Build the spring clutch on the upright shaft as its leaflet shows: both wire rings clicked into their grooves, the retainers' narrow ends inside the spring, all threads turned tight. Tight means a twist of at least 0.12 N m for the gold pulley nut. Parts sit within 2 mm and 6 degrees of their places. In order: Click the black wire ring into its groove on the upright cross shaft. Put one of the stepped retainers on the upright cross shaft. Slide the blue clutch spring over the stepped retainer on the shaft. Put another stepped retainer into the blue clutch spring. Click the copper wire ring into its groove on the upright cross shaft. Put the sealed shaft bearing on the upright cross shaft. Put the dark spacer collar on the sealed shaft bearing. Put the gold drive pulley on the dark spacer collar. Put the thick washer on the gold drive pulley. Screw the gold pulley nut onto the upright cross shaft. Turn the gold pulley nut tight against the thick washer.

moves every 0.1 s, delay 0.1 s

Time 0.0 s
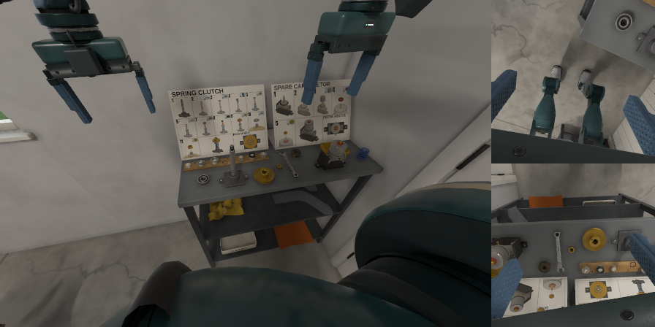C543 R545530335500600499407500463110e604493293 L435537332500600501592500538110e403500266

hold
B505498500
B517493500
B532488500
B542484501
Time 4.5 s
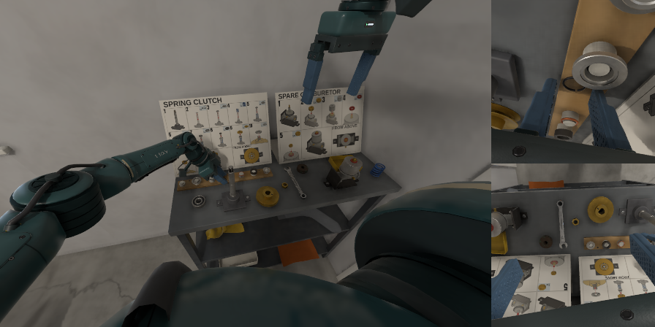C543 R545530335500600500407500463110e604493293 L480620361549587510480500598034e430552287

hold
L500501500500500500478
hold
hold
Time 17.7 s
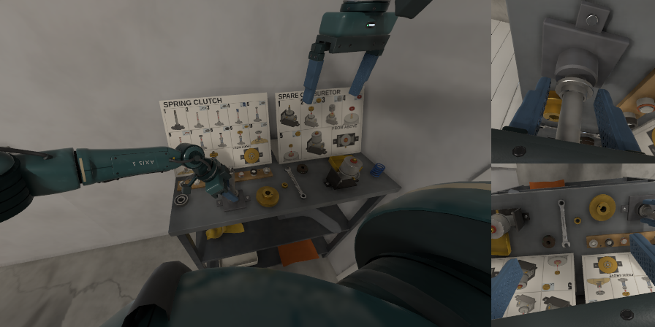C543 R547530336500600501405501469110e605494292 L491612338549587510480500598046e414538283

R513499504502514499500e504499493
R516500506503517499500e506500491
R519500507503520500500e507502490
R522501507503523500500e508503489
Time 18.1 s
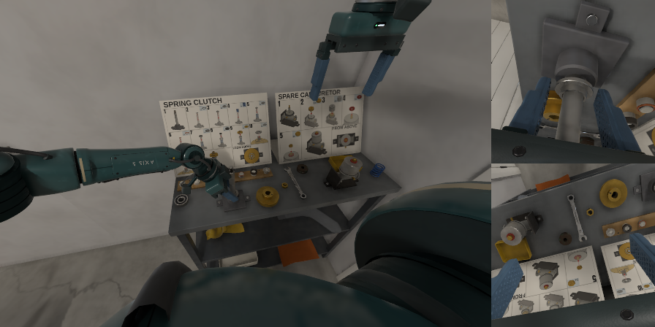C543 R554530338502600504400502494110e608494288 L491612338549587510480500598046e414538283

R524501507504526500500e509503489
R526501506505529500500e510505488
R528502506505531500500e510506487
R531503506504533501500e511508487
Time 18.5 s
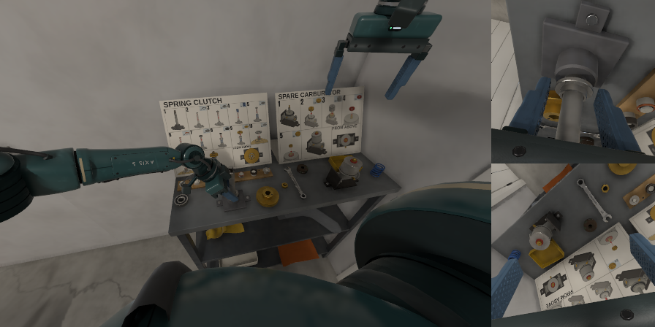C543 R565530341505599510407501537110e612496283 L491612338549587510480500598046e414538283

R532505506505535502500e512509486
R533507505505537502500e512510486
R534508503505538503500e511512487
R534510503505539504500
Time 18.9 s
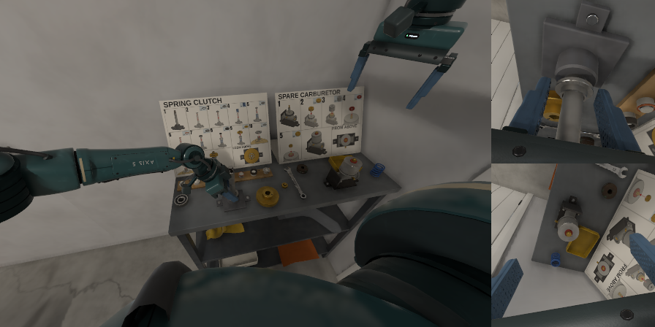C543 R582534343508599514448492585110e617501277 L491612338549587510480500598046e414537283

R533513503505540504500
R532515502504541504500
R530516501504541504500e509516491
R528518501505541504500e509519493
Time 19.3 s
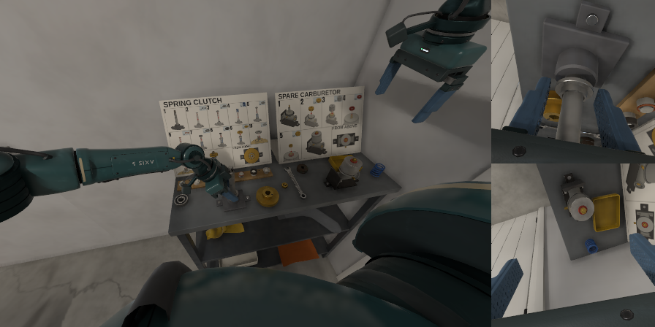C543 R596541344510598515508484598110e622508272 L491612338549587510480500598046e414537283

R526520502505541504500e508520496
R524521502504541505500e507520497
R521523502504540505500e506521499
R518523503505539504500e505520499
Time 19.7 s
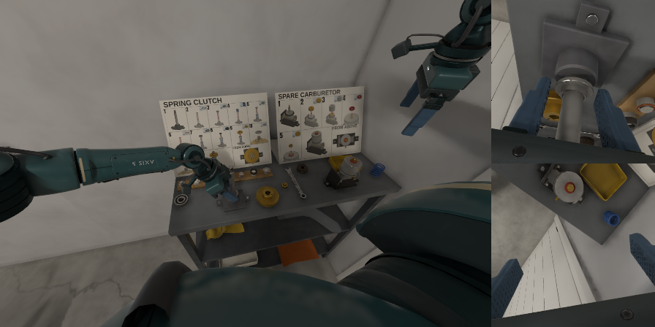C543 R606551345513598515565481574110e625518270 L491612338549587510480500598046e414537283

R514523504505539503500e504519501
R512522505504538503500e503519504
R509522506505536503500e502519505
R507521506505535502500e501517506
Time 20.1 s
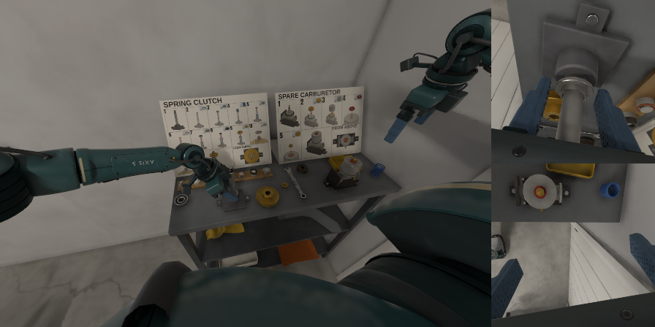C543 R610561347517598514595480526110e627526271 L491612338549587510480500598046e414537283

R505519507505533502500e500515508
R503517508506532501500e500514507
R501516508507531501500e500514507
R500514508507529501500e499511508
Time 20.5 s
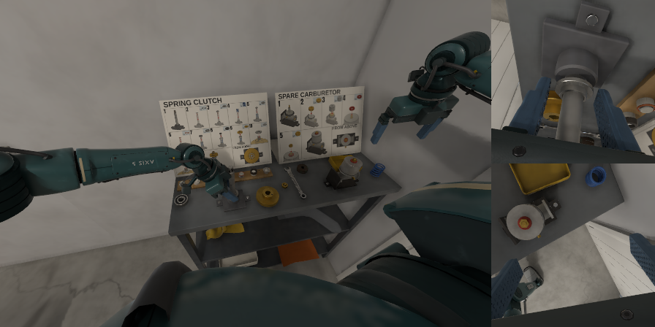C543 R612567350521597513597482482110e627532274 L491612338549587510480500598046e414537283

R500512509507527500500e499508509
R500510509507525500500e499507509
R499508509507523500500e498506509
R499507509507522499500 Le501497501
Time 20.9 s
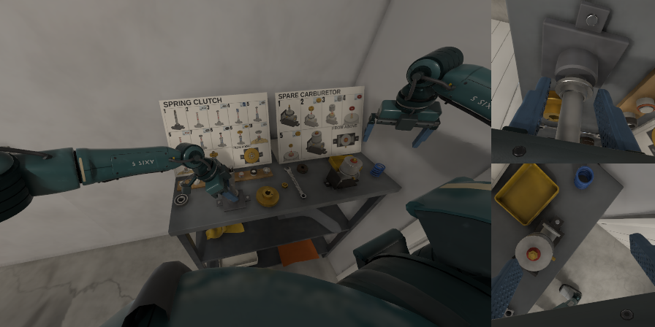C543 R611572354527595515580486441110e626535278 L491612338549587510480500598046e414537283

R498505508507520499500
R498504507507518499500
R499503507507517499500
R499502507507515499500
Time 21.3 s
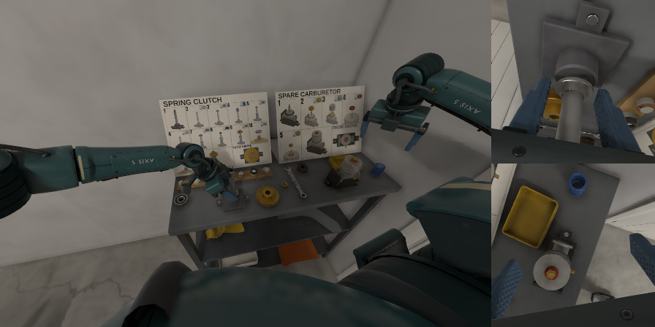C543 R611573358533593517560492421110e624535281 L491612338549587510480500598046e414536283

R499501506506512499500
R499500505505510500500
R500500504505509500500
R500500503504507500500
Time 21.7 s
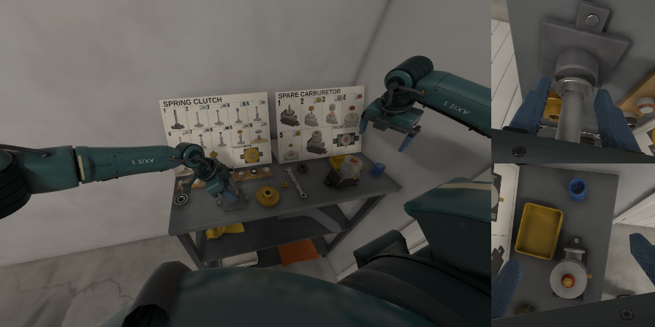C543 R611574360537591518549498413110e624535283 L491612338549587510480500598046e414536283

R500500502502504500500
R500500501501502499500
hold
R500500500500500500500
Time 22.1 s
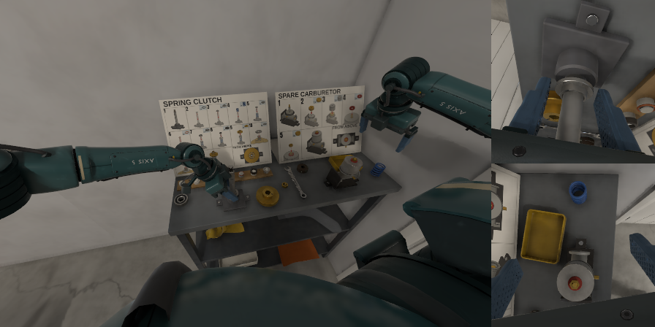C543 R611574360538591519545500411110e624535284 L491612338549587510480500598046e414536283

hold
hold
R507507503501500500460 L489498497
R515516506501500499460 L477496494500500501500
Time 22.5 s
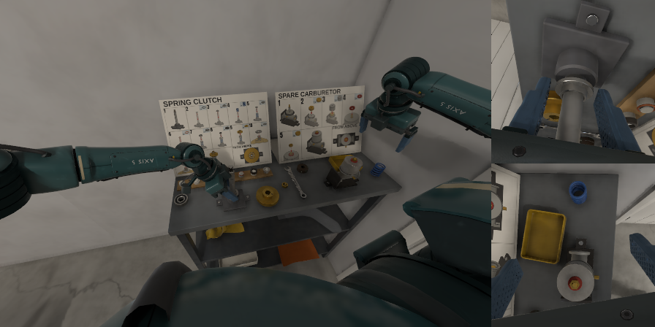C543 R613576361538590519545500411103e624535283 L488611337549587510480500598046e413536283

R522525508501500498460 L466492489499500503500
R528531511501500498460 L458489483498500505500
R532534512501500497460 L455485478499500507500
R533535512502500497466 L456483475498500508500
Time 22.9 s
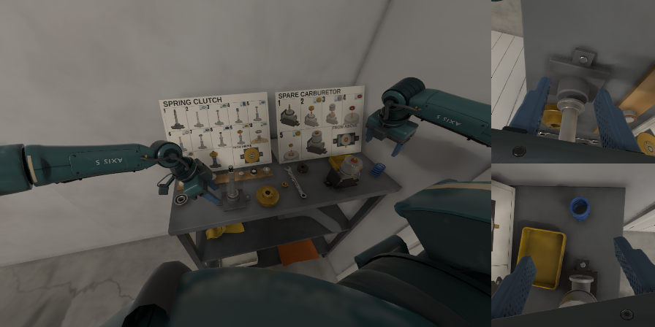C543 R624588365541589520545500410071e624535282 L472606330543590509480499598046e400529275

R532535512502500498500 L458482474498500508500e477472476
R530534512502500498500 L458482474498501509500
R525528510502500498500 L458482474498501509500
R518519507501500498500 L457482474497500508500
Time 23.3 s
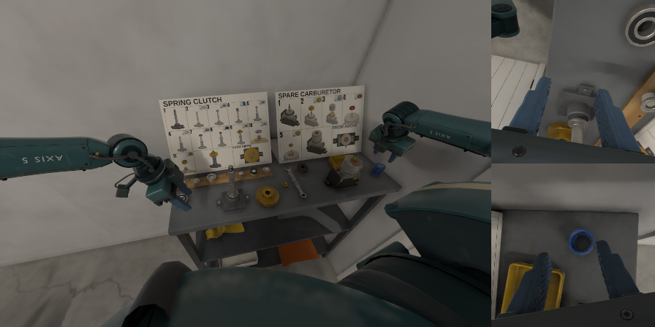C543 R637602370544587522544500410046e623536285 L453598319531595507480499598046e390518263

R509509504 L457481473497500508500
R502503501 L458481474498500509500
L458481474498500509500e486482467
L457481474497500508500
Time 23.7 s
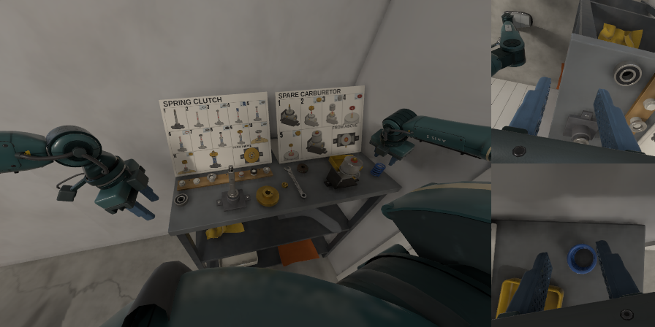C543 R639605371545587522544500410046e623537286 L432589306518598504480499598046e382511249

L457481473497500508500
L457481473498500509500
L458481474498501509500e486503463
L459481476498500508500e488507465
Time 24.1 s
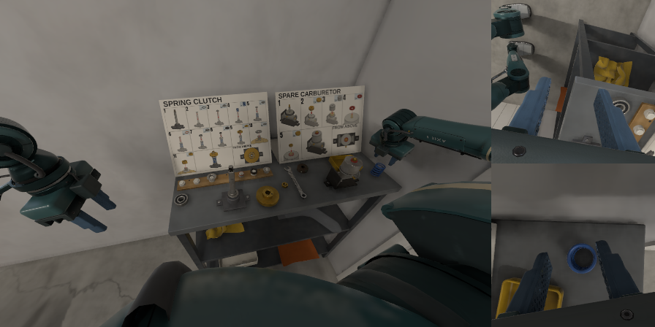C543 R639605371545587522544500410046e623537286 L414581295506600502480499598046e375509232

R500500500 L466485480498500507500
L476489485498500505500
L487494492498500503500
hold
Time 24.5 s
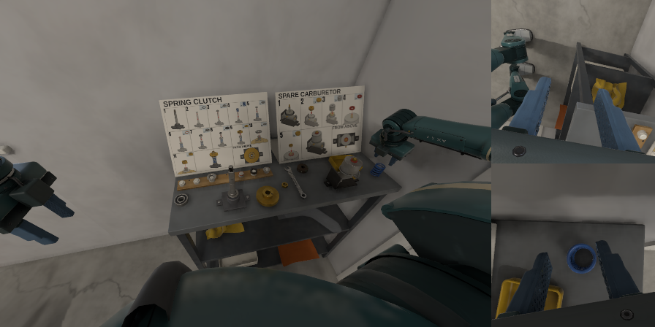C543 R639604371545587522544500410046e623537286 L405577289501600500480500598046e373511223

hold
hold
R501507498
R502514496
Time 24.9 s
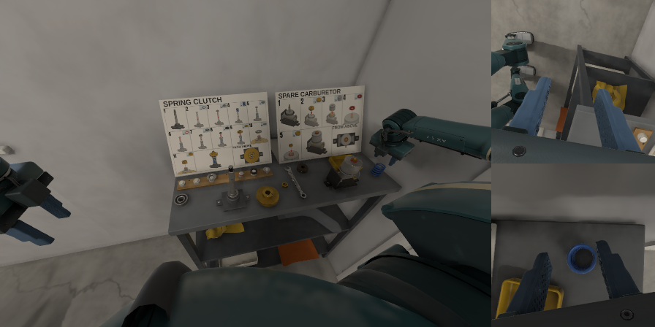C543 R639606370545587522544500410046e623537286 L405577289500600500480500598046e373511223

R501520496
R500522498
R500519500
R500513500
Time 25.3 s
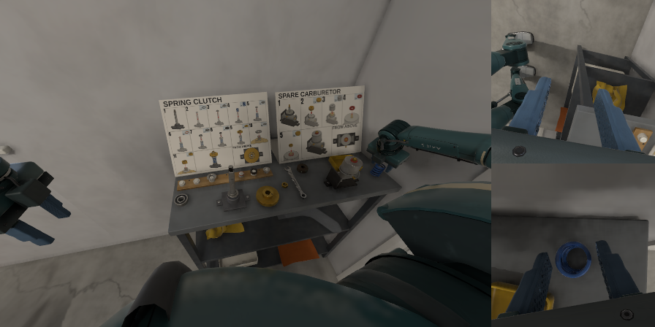C543 R640614369545587522544500410046e622538288 L405577289500600500480500598046e373511223

R500507500
hold
hold
R500500500500500500475
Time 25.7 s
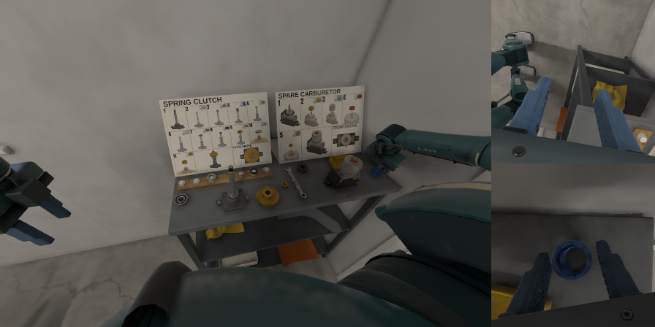C543 R640616369545587522544500410046e622538289 L405577289500600500480500598046e373511223

hold
hold
hold
hold
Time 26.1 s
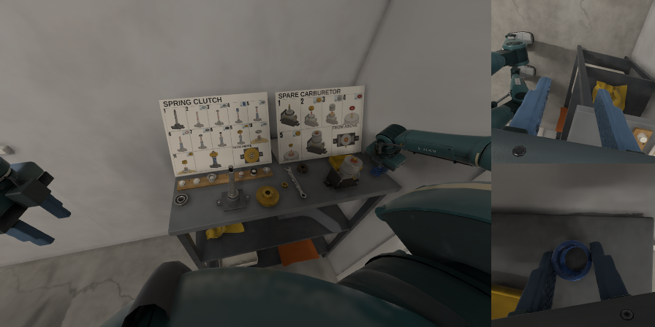C543 R640616369545587522544500410034e622538289 L405577289500600500480500598046e373511223

hold
R500487500500497500500
R499473500500494500500
R496459500500486500500
R490451500500479500500
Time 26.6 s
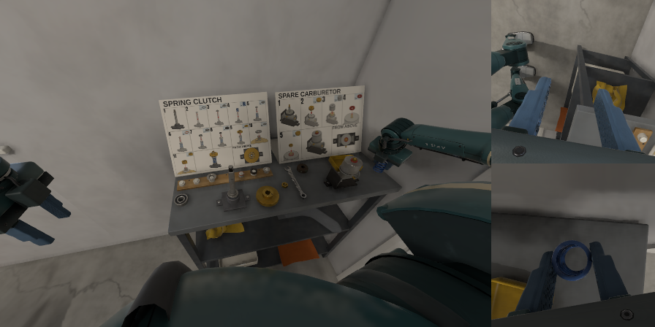C543 R639605369542587527554500416034e624536283 L405577289500600500480500598046e373511223

R480451498500476500500e510495473
R470456496500475499500e507499476
R459467494500475500500
R451478491500475500500
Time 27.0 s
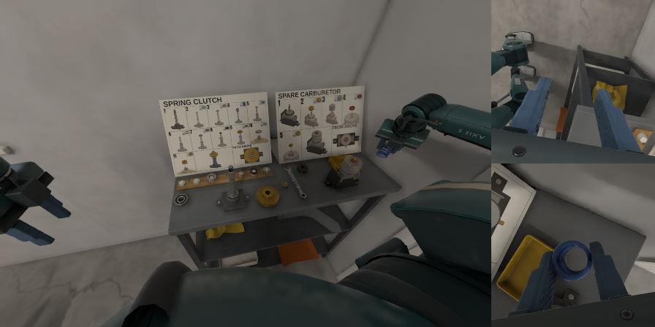C543 R623585367527587542584500446034e627534272 L405577289500600500480500598046e373511223

R446486490500476500500
R444492490500476500500
R443495490500475500500
R443495489500475501500e500504501
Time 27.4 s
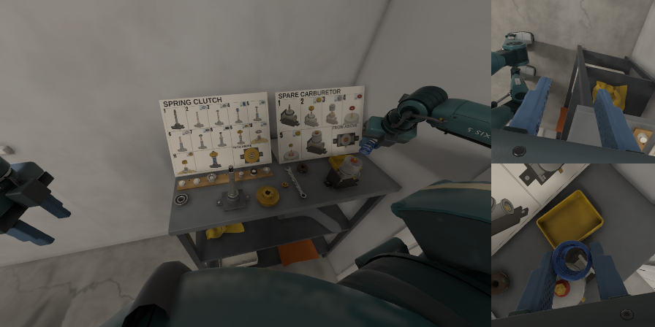C543 R599582363510586550598499481034e628533269 L405577289500600500480500598046e373511223

R443494488500475501500
R443494488500475500500
R443495488499475500500
R443494488500475500500
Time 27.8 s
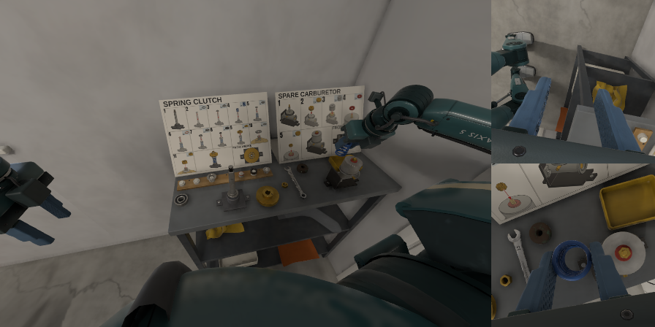C543 R577579358493587550599500514034e627534272 L405577289500600500480500598046e373511223

R443494487500475500500
R443494487500475501500
R444494487500475501500
R444494486500475500500
